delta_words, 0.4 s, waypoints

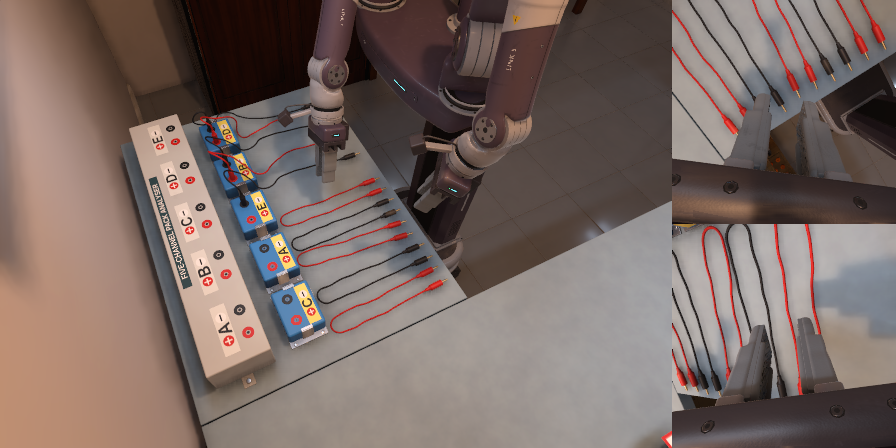R -20 769 632, -3 91 -41, -40 37 84, 25. L 171 673 494, -32 94 10, 28 0 96, 25. Base. Camera 870, 0 84 54, 100 0 0

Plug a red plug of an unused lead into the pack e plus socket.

R right 79 down 29 away 10 tipaway 18 ccw 8 tipright 20 L down 1 near 1 B500500500
